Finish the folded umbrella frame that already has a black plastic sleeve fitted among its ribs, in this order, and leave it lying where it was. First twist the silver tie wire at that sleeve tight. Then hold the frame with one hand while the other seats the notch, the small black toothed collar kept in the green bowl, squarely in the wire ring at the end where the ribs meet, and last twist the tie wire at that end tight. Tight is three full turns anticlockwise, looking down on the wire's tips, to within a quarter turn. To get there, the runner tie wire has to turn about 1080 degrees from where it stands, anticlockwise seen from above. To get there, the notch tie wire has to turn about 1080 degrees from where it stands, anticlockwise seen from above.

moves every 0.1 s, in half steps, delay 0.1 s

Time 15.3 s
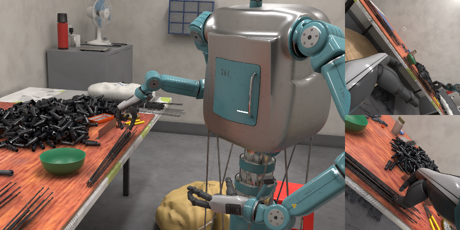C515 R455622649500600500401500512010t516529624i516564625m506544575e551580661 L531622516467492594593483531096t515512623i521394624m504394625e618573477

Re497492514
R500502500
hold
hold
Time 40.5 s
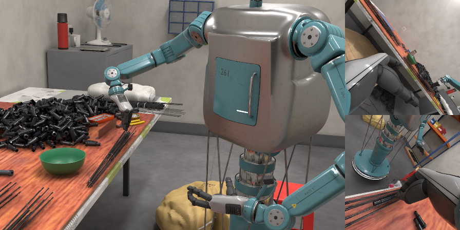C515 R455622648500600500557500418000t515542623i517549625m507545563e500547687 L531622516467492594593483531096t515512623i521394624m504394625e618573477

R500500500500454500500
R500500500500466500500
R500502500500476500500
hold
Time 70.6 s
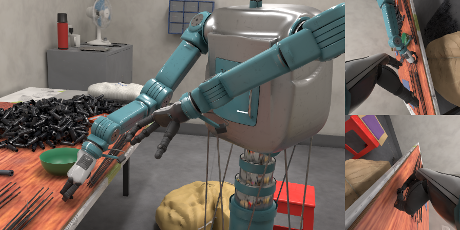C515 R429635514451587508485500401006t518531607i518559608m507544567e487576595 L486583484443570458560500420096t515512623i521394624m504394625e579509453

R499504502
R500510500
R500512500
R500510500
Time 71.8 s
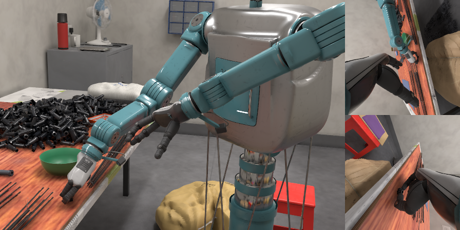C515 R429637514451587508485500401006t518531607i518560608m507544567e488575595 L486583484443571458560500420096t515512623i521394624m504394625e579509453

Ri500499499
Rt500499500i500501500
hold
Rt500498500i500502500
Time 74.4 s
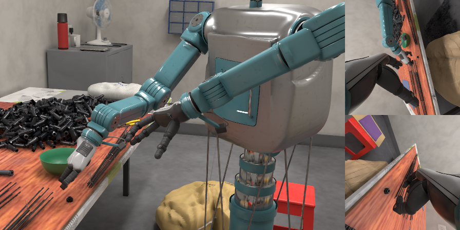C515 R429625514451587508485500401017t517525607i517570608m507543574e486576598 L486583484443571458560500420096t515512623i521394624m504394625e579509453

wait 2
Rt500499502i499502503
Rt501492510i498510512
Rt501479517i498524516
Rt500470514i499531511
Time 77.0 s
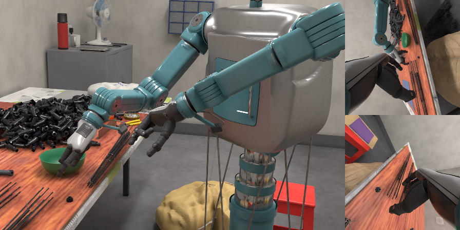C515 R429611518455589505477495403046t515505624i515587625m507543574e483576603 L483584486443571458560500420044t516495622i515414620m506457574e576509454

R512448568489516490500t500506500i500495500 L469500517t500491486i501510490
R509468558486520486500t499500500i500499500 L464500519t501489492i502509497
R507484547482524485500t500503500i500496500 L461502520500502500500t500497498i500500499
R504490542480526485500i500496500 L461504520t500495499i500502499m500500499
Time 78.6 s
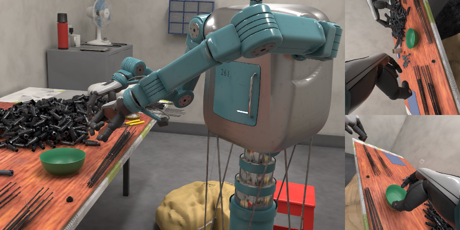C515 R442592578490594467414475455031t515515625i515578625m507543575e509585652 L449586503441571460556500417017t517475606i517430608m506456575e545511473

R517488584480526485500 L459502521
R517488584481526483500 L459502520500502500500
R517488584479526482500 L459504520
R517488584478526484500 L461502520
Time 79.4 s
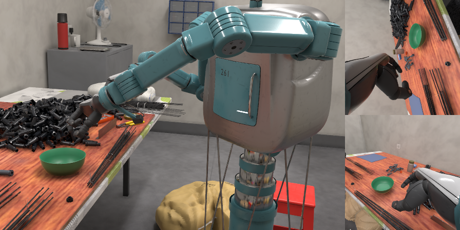C515 R450586616494580440400492500031t515515625i515578625m507543575e540580665 L432587512440570461554500416017t517475606i517430608m506456575e531514492

R513492566483520488500 L482502509
R511494548488514492500 L487500506
R505498527494508494500 L492498504
R503500510 L497498503500502500500
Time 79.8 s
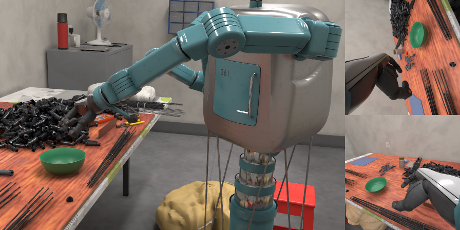C515 R452584626492574433401500512031t515515625i515578625m507543575e546578666 L429587513440570461554500416017t517475606i517430608m506456575e529514497

R499500502500502500500
L500500500500500500500
hold
R501504498 L500506500
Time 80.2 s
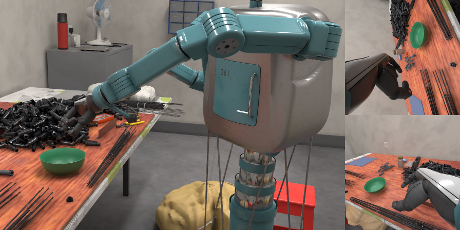C515 R452584627492574433401500513031t515515625i515578625m507543575e546578666 L429587513440570462554500416017t517475606i517430608m506456575e529514497

R501516498e501506509 L499518497e498518493
R500530500501500498500e502514513 L499532497e496530486
R498540499e501524509 L498544499501500498500e494540481
R498548499e505528504 L498550499e495550479
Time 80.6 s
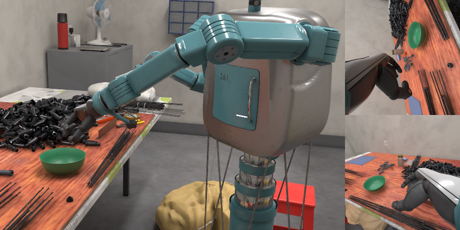C515 R452589627492574434401501513031t515515625i515578625m507543575e546580667 L429592513440571462554500416017t517475606i517430608m506456575e529518495

R500556500e508530501 L502558501e493558476
R500550500e506530500 L500552500e493552476
R500546500e504530499 L500548500e493550476
R500544500e504528499 L500544500e494548475
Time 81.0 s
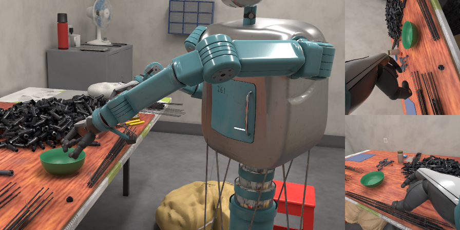C515 R452600627492574434401501512031t515515625i515578625m507543575e548586668 L429603513441571462554500416017t517475606i517430608m506456575e527529491

R500544500e504528499 L500542500e494548475
R500544500e503528499 L500544500e494552475
R500544500e503528497 L500544500e495552473
R500542500e503528497 L500542500e495554473
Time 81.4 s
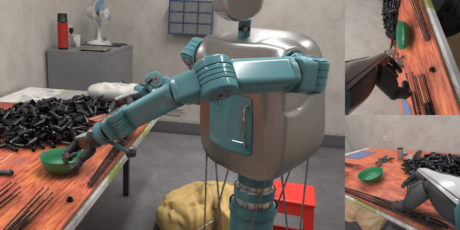C515 R452609626492574434401501512031t515515625i515578625m507543575e549592668 L429613513441571462554500416017t517475606i517430608m506456575e526540485

R500542500e503526497 L500540500e495554473
R500542500e505524498 L500540500e497556473
R500540500e505522498 L500538500e497558473
R502536501e504518499 L500536500e497560471
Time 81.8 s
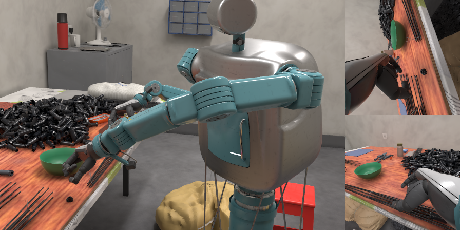C515 R452618626492574434401501512031t515515625i515578625m507543575e550598667 L429622513441571462554500416017t517475606i517430608m506456575e525551480

R502526501e504516501 L500526500e498554470
R500514500e503506503 L500510500499500502500e502540477
R500504500499500502500e501498503 Le504522489
hold
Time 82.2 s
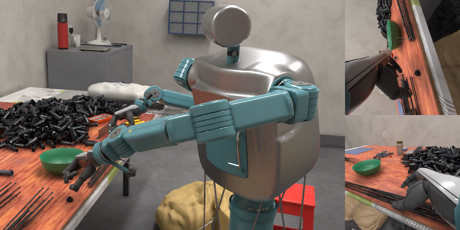C515 R452623626492574434401500513031t515515625i515578625m507543575e550601667 L429626513440570462554500416017t517475606i517430608m506456575e525562474

hold
hold
hold
R499510491 L502516501
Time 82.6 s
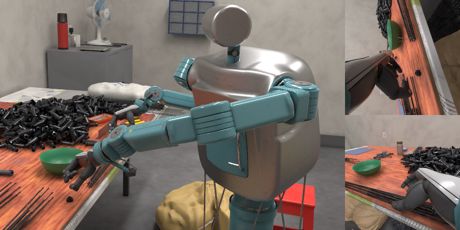C515 R452623627492574434401500512031t515515625i515578625m507543575e551600667 L429626513440570462554500416017t517475606i517430608m506456575e525563473

R498518482 L500532500
R497520478 L500536500
R498518480 L500532500501500498500
R498514487 L500524500
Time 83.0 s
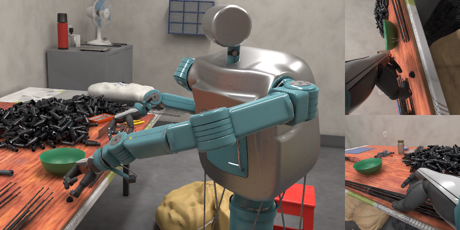C515 R451626623492574433401500512031t515515625i515578625m507543575e550603666 L429632513440571462554500416017t517475606i517430608m506456575e525568474

R499510491 L502516501
L500508500
hold
R500502500
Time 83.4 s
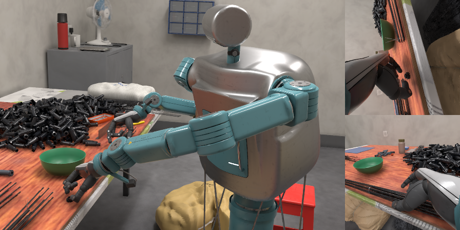C515 R451628621491574433401500513031t515515625i515578625m507543575e550604665 L429634513441571462554500416017t517475606i517430608m506456575e525570475

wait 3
R500502500
R500508500500498500500
R500512500e498494506
R500512500e499490508
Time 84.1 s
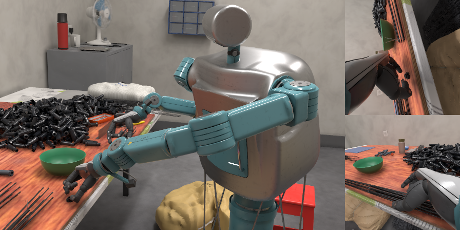C515 R451629621492574433401500512031t515515625i515578625m507543575e550604665 L429634513441571462554500416017t517475606i517430608m506456575e525570475

R500512500e501494504
R500512500e499496502
R500512500e501494504
R500500500e503502499
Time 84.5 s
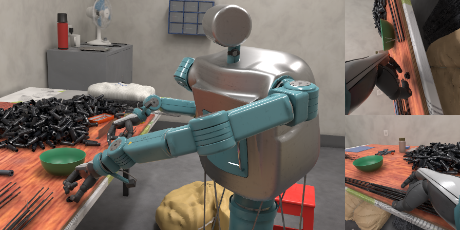C515 R451631621492574433401500512031t515515625i515578625m507543574e550603666 L429634513441571462554500416017t517475606i517430608m506456575e525570475

Rm499500501
R500500500
hold
hold
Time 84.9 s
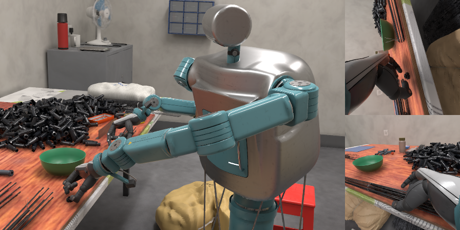C515 R451631621492574434401500512031t515515624i515578625m506543574e550603666 L429635513441571462554500416017t517475606i517430608m506456575e525570475

Rm500501501
Rt500504500i500496500
R500502500t500505500i500495500
R500504500500502500500t500505500
Rt500505500i500496500
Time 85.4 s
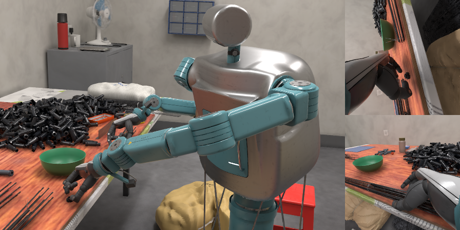C515 R451631621492574434401500512026t515519625i515575625m506544574e550603666 L429634513441571462554500416017t517475606i517430608m506456575e525570475

R500504500t500504500i500496500
R499506502t500504500i500496500
Rt500504500i500496500
R500508500t500500499i500496500m500500501
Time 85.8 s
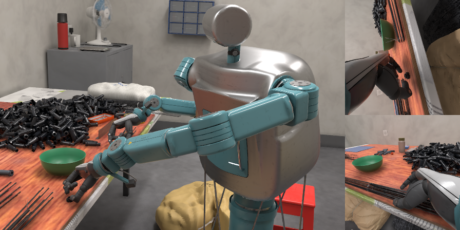C515 R451631621491574434401500512020t515522625i516571625m506544574e550603665 L429634513441571462554500416017t517475606i517430608m506456575e525570475

Rt500499500i500496500
Ri500496500
R501510503499500497500i500495500
Rt500504499i500497499m500500501
Rt501509498i501493498m500500499
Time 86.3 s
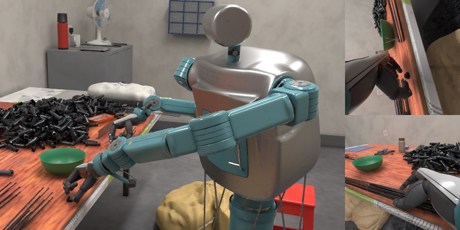C515 R451631621491575434401499512019t515522625i516567626m506544573e550603665 L429634513441571462554500416017t517475606i517430608m506456575e525570475

Rt501514497i501488496m500500497
hold
Rt501513497i501488497m500500497
Rm500500497
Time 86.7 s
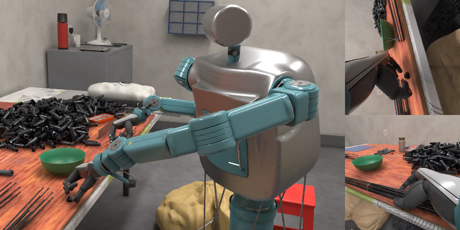C515 R451631621492575434401500512017t515523624i515565625m506544570e550603666 L429635513441571462554500416017t517475606i517430608m506456575e525570475

R502508501t501514497i502490497
Rm500500497
R500506500
Rt503514497i501492498m500500498
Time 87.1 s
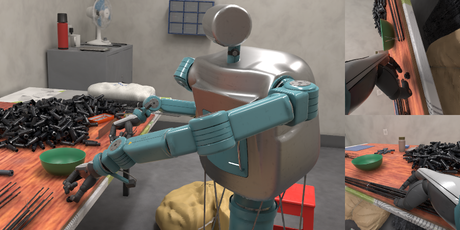C515 R451632621492575434401500512016t514524624i516563624m506545566e550603665 L429634513441571462554500416017t517475606i517430608m506456575e525570475

hold
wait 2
L500502500
R500506500 L500506500
R500508500 L500510500
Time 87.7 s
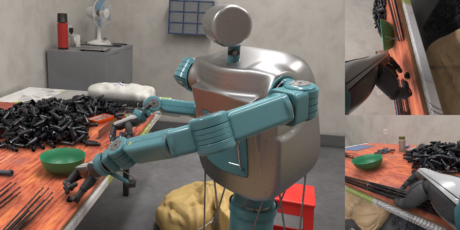C515 R451632621492575434401500512016t514524624i516562624m506546563e550603666 L429635513441571462554500416017t517475606i517430608m506456575e525570475

L499512502
R500510500t503513497i501494498m500499499 L499512502
L498512499
L498510499
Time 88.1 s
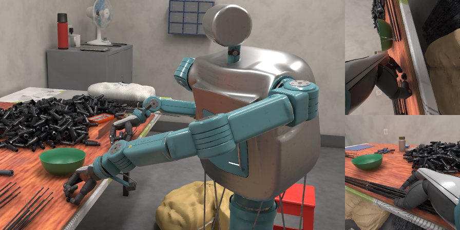C515 R451633621492575434401500512015t515524624i516561624m506546562e550603665 L429637513441571462554500416017t517475606i517430608m506456575e525572475

R502508501
Ri501496499 L500500500
Lt501501500
hold
Ri500495499
hold
Li500501500
Lt500495500i500505500
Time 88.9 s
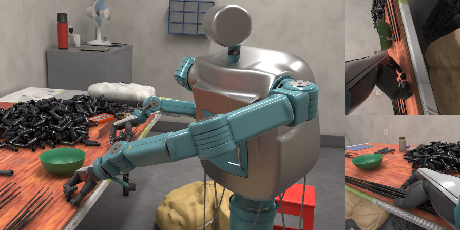C515 R451633621492575434401500511015t515524624i516561624m506546562e550603666 L429637513441571462554500416018t517476606i517430608m506456575e525572476

Rt503513497
Li501505500
Li501505500
Li501505500
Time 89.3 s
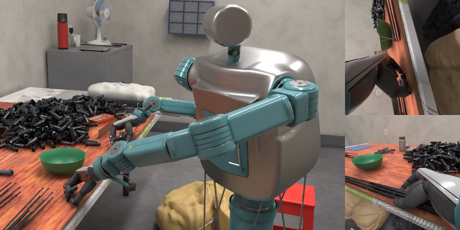C515 R451633621492575434401500511015t515524624i516561624m506546562e550603666 L429637513441571462554500416011t517471606i518435608m506456575e525572476

Lt500498500i500505500
Lt500497500i500505500
Lt501496500i500503500
Lt501500499m500500499
Lt501498498i501503497m500500497
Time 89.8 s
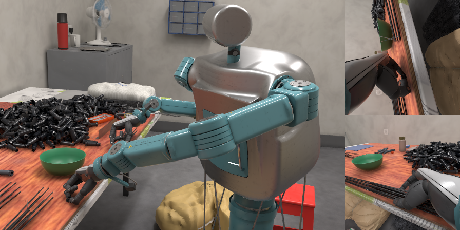C515 R451633621492575434401500511015t515524624i516561624m506546562e550603666 L429637513441571462554500416007t517469607i518439608m506456575e525572476

Li501504497
Lt500496499i501504498m500500497
Lt500499500i500503500m500500497
Lm500500497
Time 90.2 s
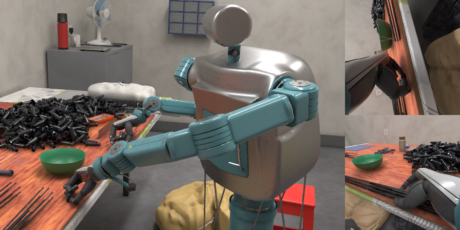C515 R451633621492575434401500511015t515524624i516561624m506546562e550603666 L429637513441571462554500416006t518469606i518440607m506456572e525572476

Li500503499m500500497
Lt500498499i501504498m500500497
L498498499m500500497
L498494499t500497499i501505498m500500497
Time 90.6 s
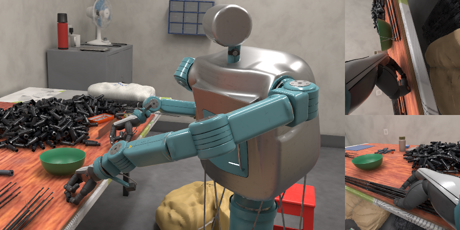C515 R451633621492575434401500511015t515524624i516561624m506546562e550603666 L429637513441571462554500416006t517469606i518440608m506456568e525572475

L500490500t500498499
L500484500t500499499i500503499
L499480502499500502500m500500501
L499482502503498499500m500500502
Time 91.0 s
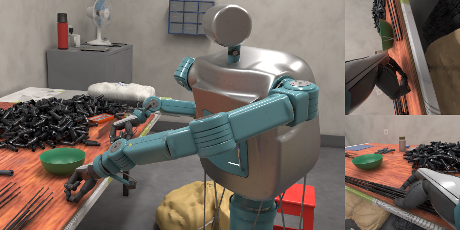C515 R451633621492575434401500511015t515524624i516561624m506546562e550603666 L429634513441571462554500416006t517469607i518440608m506456565e525570475

L499486502512494491500
L501486504518492485500
L502486505523490483500
L504486506526488480500
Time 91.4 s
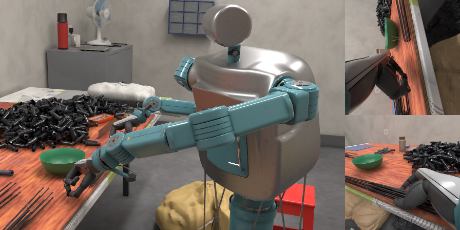C515 R451633621492575434401500511015t515524624i516561624m506546562e550603666 L430632514446577465557503418006t517469607i518440608m506456567e524566475

L504486506527488478500e493470508
L504486508526488480500
L507490511528488480500
L507494511528488480500
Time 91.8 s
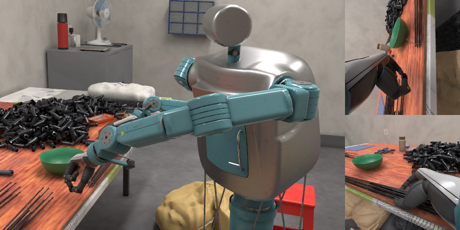C515 R451633621492575434401500511015t515524624i516561624m506546562e550603666 L431629515461589477565509425006t517469607i518440608m506456567e523560477

L506498508529488478500
L504500508529488478500
L506502508529488478500
Rt503514497i500496499m500499501 L506502508526488480500
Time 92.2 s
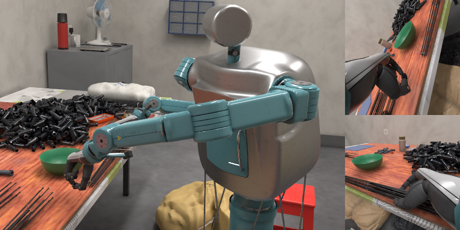C515 R451633621492575434401500511015t515524624i516561624m506546562e550603666 L433628518477597494573514433006t517469607i518440608m506456567e523564476

L504502508526486480500
L503504510526488480500
L505506510528488480500
L505508510528488480500
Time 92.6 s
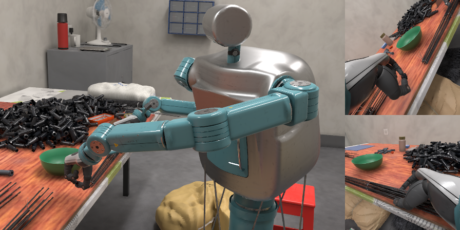C515 R451633621492575434401500511015t515524624i516562624m506547562e550603666 L435629520491599512581514443006t517469607i518440608m506456567e523569477

L506508508526488480500
L506508508526488480500
L506508508526486480500
L503508510526486480500e494514517
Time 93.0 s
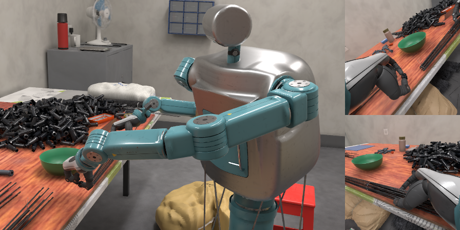C515 R451633621492575434401500511015t515524624i515562624m506547562e550603666 L436630523504595532588512454006t517469607i518440608m506456567e523575480

L503508510528488480500e493514519
L505512515526488480500
L510524525524490481500
L511526529520490484500
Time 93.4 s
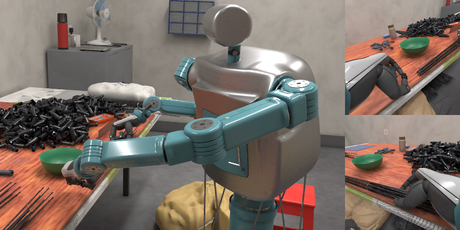C515 R451633621492575434401500512015t515524624i516562624m506547562e550603666 L438632526514585551593506464006t517469607i518440608m506456567e522578484

L508524524517492487500
L505518517513494492500
L500512511508496494500
Ri501496499 L501506504
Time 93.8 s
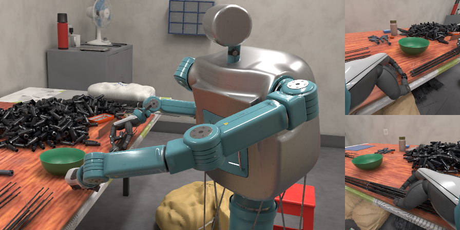C515 R451633621492575434401500512015t515524624i515562624m506547562e550603666 L440636531519576562595501470006t517469607i518440608m506456567e522583487

hold
L500502500
hold
hold
L499500502502498501500
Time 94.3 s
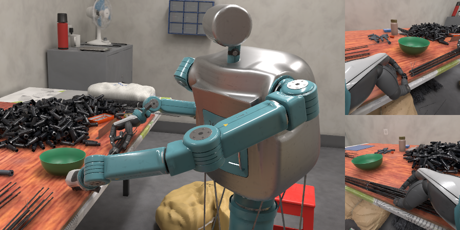C515 R451633622492575434401500512015t515524624i516562624m506547562e550603666 L440637532519575564596500471006t517469607i518440608m506456567e522584487

L499500504504496499500
L499502508506494500500
L500502511508492503500
L500502511506494502500
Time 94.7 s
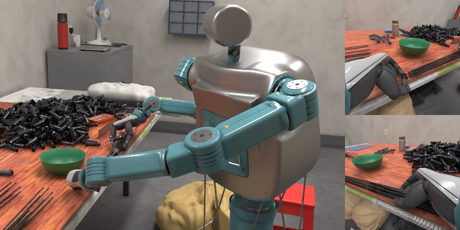C515 R451633622492575434401500512015t515524624i516562624m506547562e550603666 L440637534517573567597502474006t517469607i518440608m506456567e523585486

L500502511504496501500
L499502508
L501502504
hold
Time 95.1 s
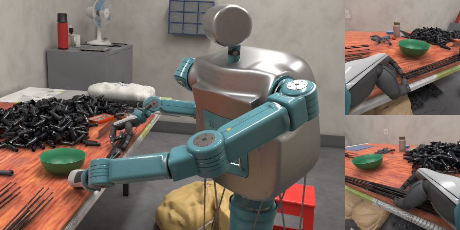C515 R451633621492575434401500512015t515524624i516562624m506547562e550603666 L440637535514571569597503477006t517469607i518440608m506456567e525587485

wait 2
L499500504
L499500508
L500500511
L502502511
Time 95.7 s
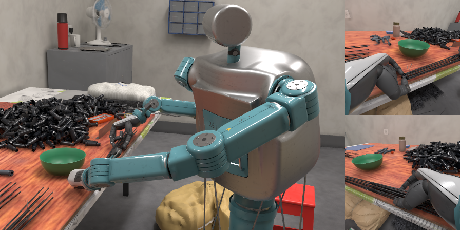C515 R451633622492575434401500512015t515524624i516562624m506547562e550603666 L440637536514571569597503477006t517469607i518440608m506456567e525587485

L502502511
L500500511
L500500500
Lt500499499i501504498
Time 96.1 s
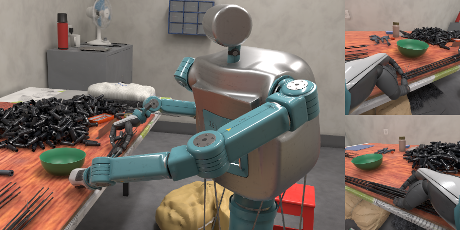C515 R451633622492575434401500512015t515524624i516562624m506547562e550603666 L441637538514571569597503477006t517468606i518439608m506456567e525587484

hold
hold
hold
hold
